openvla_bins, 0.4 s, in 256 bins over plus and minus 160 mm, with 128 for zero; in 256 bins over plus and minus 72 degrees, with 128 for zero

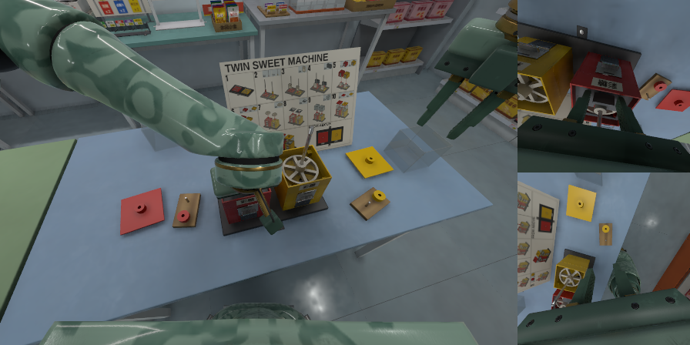R 289 -78 298, 0 59 81, 71 57 -41, 34. L -31 34 418, -9 26 96, -97 20 -15, 46. Base. Head 0 54. Camera 498, 0 -59 -81

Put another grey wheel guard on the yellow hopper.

128 128 128 128 128 128 78 127 95 82 128 128 128 106 128 128 128 128 128
